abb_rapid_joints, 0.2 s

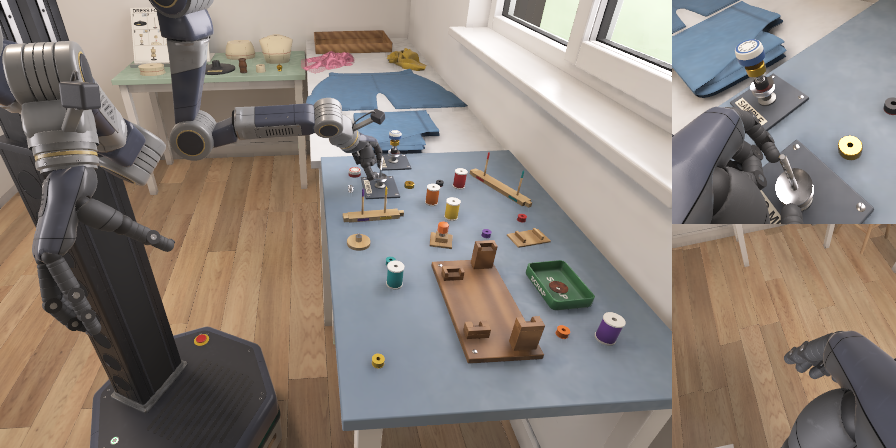R joints -76 39 86 140 -54 -97 64, 347 -274 254, 52 20 -83, -15 -94 -32, 96, tips 15 -12 123, 21 106 124, 4 106 125, -13 107 122, -28 104 102. L joints 3 -2 22 94 -30 -61 85, 407 454 41, 40 4 -92, 10 -99 0, 24, tips 17 -19 106, 17 -74 108, 6 -44 67, -10 -40 61, -22 -41 54. Torso joints 652. Base. Camera 713 -522 591, -33 75 -57, 92 40 -1
T_ROB_R: MoveAbsJ [-76.3,38.8,86.4,140.4,-54.4,-97.1,63.6], vmax, fine, tool0;
T_ROB_R: g_MoveTo 96.0;
T_ROB_R: Set_thumb [14.9,-12.0,123.1];
T_ROB_R: Set_index [21.1,105.6,124.2];
T_ROB_R: Set_middle [3.9,106.3,125.3];
T_ROB_R: Set_ring [-12.5,106.7,121.6];
T_ROB_R: Set_little [-28.1,104.4,102.2];
T_ROB_L: MoveAbsJ [3.5,-2.1,22.5,94.2,-30.4,-61.2,85.5], vmax, fine, tool0;
T_ROB_L: g_MoveTo 24.4;
T_ROB_L: Set_thumb [16.6,-19.5,106.4];
T_ROB_L: Set_index [16.6,-74.1,107.7];
T_ROB_L: Set_middle [6.3,-43.6,67.4];
T_ROB_L: Set_ring [-9.9,-40.2,60.7];
T_ROB_L: Set_little [-21.7,-40.6,54.4];
Set_torso [652.2];
Set_base [0.0,0.0,0.0];

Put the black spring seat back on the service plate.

T_ROB_L: MoveAbsJ [3.7,-3.4,22.6,97.4,-29.2,-63.0,84.1], vmax, fine, tool0;
T_ROB_L: g_MoveTo 27.7;
T_ROB_L: Set_thumb [16.1,-17.6,106.3];
T_ROB_L: Set_index [16.1,-76.4,107.6];
T_ROB_L: Set_middle [6.3,-43.6,73.1];
T_ROB_L: Set_ring [-9.9,-40.2,63.3];
T_ROB_L: Set_little [-21.5,-40.7,55.4];
Set_base [0.2,-0.1,0.0];
